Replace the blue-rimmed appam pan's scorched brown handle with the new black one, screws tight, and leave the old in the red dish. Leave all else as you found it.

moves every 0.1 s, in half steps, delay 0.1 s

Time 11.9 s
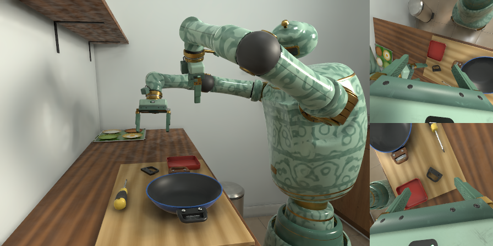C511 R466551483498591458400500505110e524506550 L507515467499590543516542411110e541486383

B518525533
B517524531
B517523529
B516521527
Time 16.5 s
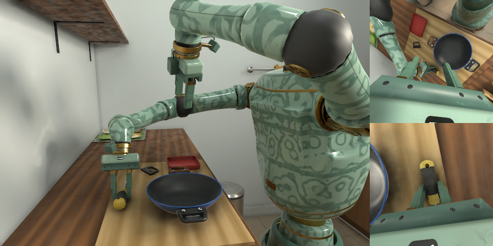C511 R451587419506591458401500486032e498527493 L499516418491590542534542416062e549486342

R500464504
R499444508
R504430511498500499500
R509422510494500498500
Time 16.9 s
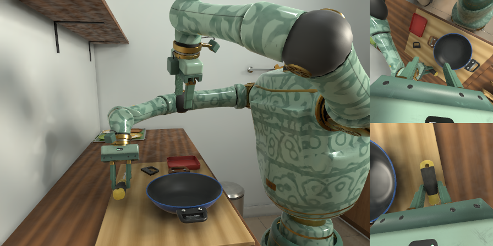C511 R451578420506590458401500486032e497523496 L499516418491590542534542416062e549486342

R524422510484498497500
R546428509469498495500
R571434507454496491500
R591438507442494488500
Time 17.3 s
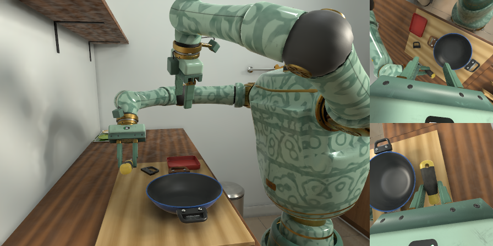C511 R458561422508582443401499485032e496517509 L499516418491590542534542416062e549486342

R602438507434494487500
R605436509432494486500
R603436510432494486500
R598436510434494487500
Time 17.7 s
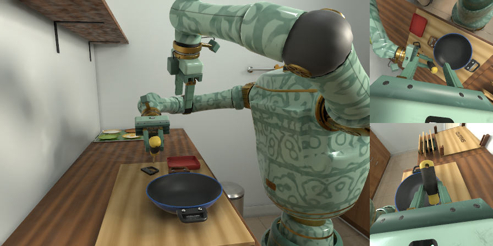C511 R480548424517546413402500481032e501531534 L499516418491590542534542416062e549486342

R584440508443496486500
R562448503456496490500
R540462498472496494500 L501500498
R520476494
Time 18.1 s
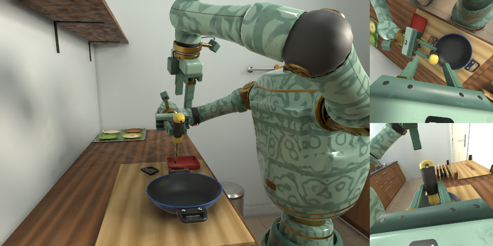C511 R496537425522510403402500478032e510547544 L499515418491590542534542416062e549486342

R509488495496500498500
hold
hold
R500498500
hold
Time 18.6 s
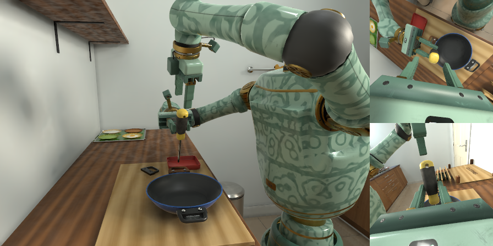C511 R497534424522507403403500478032e511548543 L499516417491590542534542416062e549487342

hold
hold
L501506503497502501500
L501518503
L499532506497502503500
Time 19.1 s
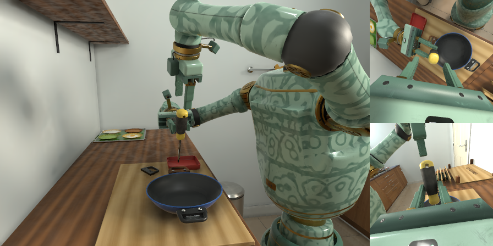C511 R497534424522507403403500478032e511548543 L499517418491591541533541415062e549487342

L499540508497502503500
L499544513
L497544516499502502500
L497542518
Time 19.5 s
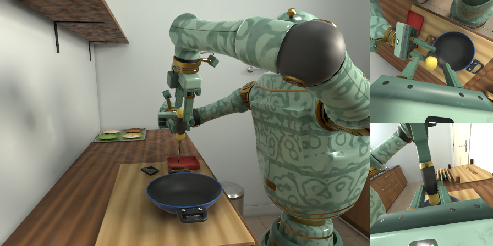C511 R497534424522507403403500478032e511548543 L498526420490591539532540414062e547490342

L497536516
L500524511
L499514506
hold
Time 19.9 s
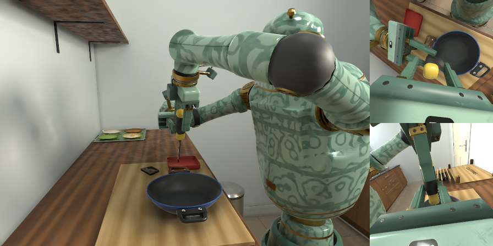C511 R497534424522507403403500478032e511548543 L497533423490591539531540414062e544494343

hold
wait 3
L501500498
hold
hold
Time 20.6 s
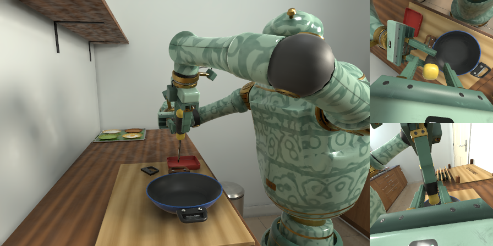C511 R497534424522507403403500478032e511548543 L497534423490591539531540414062e544494343

hold
L500498500500500500460
L500498500500500500460
L502498501500500500460
L503500499500500500471
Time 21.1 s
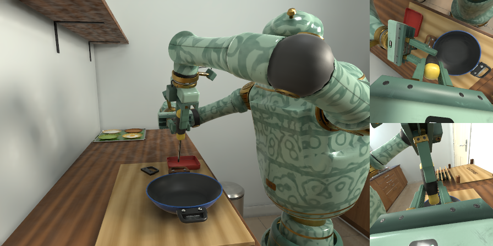C511 R497534424523507403403500477032e511548543 L497533423490591539531541414029e544494343

hold
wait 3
R502498501498500499540
R500498500498500499540
R499498502500500500540
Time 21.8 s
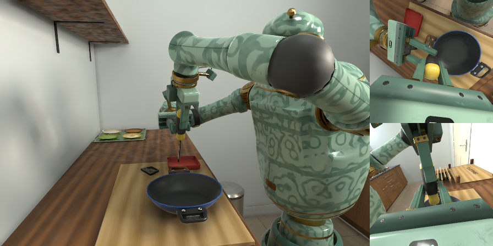C511 R497534424523507403403500477046e511548543 L497534423490591539531541414029e544494343

R502498501500500500520
hold
hold
hold
